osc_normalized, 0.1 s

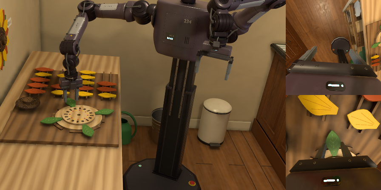R 371 -465 58, 0 0 -100, -74 67 0, 47. L 454 234 422, 0 0 -100, 0 -100 0, 110. Base. Camera 1788 412 980, -84 -29 -46, -37 92 10

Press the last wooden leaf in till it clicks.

[0.026, 0.026, 0.015, 0.000, 0.000, 0.000, 0.87, 0.000, 0.000, 0.000, 0.000, 0.000, 0.000, -1.00, 0.000, 0.000, 0.000]
